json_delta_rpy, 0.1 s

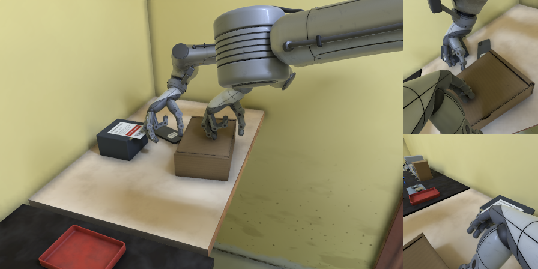R 752 -107 72, -39 43 -81, 83 55 -11, 59, tips 12 13 134, 25 89 135, 7 88 135, -11 43 71. L 571 -133 101, -20 -3 -98, -97 -15 21, 61, tips 12 -13 134, 26 -90 135, 7 -90 135, -11 -43 71. Base. Camera 378 637 544, 29 -82 -50, -94 -33 -1

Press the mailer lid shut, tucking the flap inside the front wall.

{"right": {"position": {"x": 1.7, "y": -0.1, "z": 4.4}, "rotation": {"roll": -0.1, "pitch": 0.0, "yaw": -0.2}, "thumb": {"thumb_x": 0.7, "thumb_y": 2.4, "thumb_z": 0.0}, "index": {"index_x": 0.2, "index_y": -3.0, "index_z": 0.0}, "middle": {"middle_x": 2.5, "middle_y": -8.5, "middle_z": 0.0}}, "left": {"position": {"x": 0.0, "y": 3.1, "z": 3.5}, "grip": 0.57}}
